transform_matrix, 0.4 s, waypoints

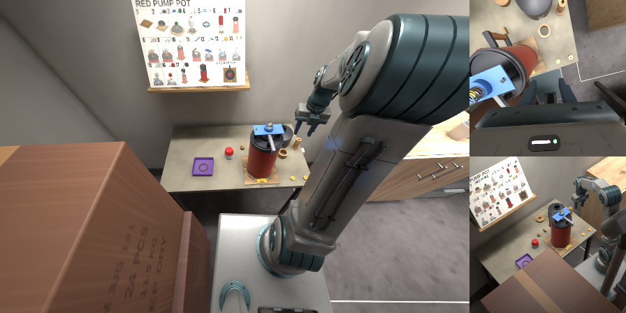R 471 -114 1040, 0 1 -100, -17 -99 -1, 44. Base. Head 2 54. Camera -4 153 1512, 58 2 -81, 4 -100 0
matrix: 0.986 -0.166 0.000 0.471 -0.166 -0.986 0.007 -0.114 -0.001 -0.007 -1.000 1.040; gripper: 0.044
base: 0.000 0.000 0.000
head: 0.038 0.948

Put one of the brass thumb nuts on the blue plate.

matrix: 0.917 -0.398 -0.001 0.462 -0.398 -0.917 0.008 -0.151 -0.004 -0.007 -1.000 0.943; gripper: 0.041
